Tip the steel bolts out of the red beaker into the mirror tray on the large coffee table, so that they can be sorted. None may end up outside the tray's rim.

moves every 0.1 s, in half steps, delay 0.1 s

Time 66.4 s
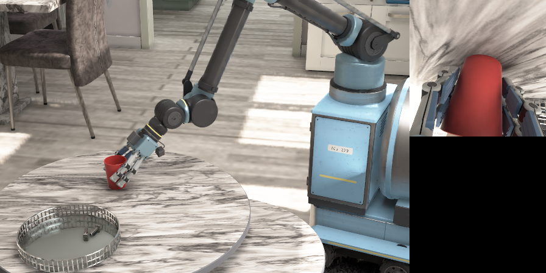C525 R427736691432567470541500409063

R498506499500500500531
hold
hold
R501502498
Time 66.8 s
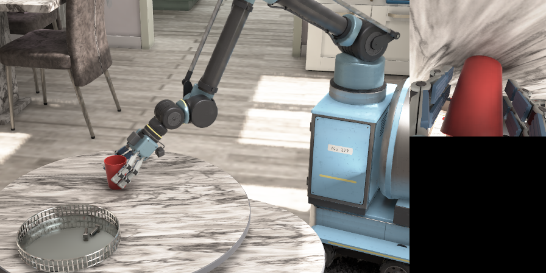C525 R427737691432567470541500409090

R503500499501500498504
R511490502
R521476508500500500518
R535456515
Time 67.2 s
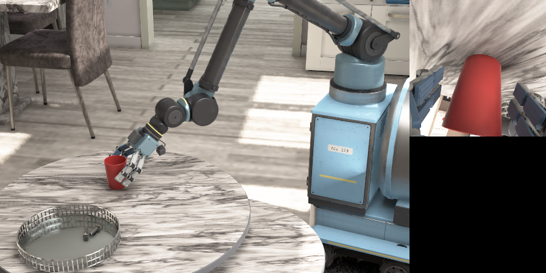C525 R429735692433567470541500409103

R545440519
R551430521
R553426522
R549428519
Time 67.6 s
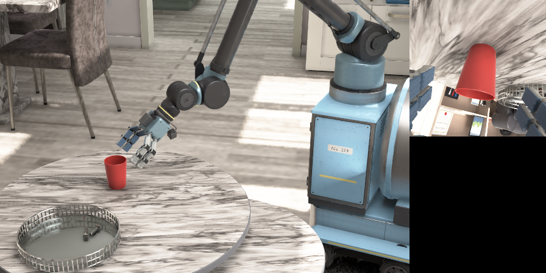C525 R439721696433567470541500409119

R543436518
R532452513
R522470507
R511488502
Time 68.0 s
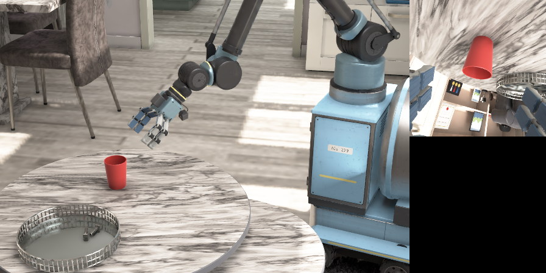C525 R447708700433567470541500409119

hold
hold
hold
hold
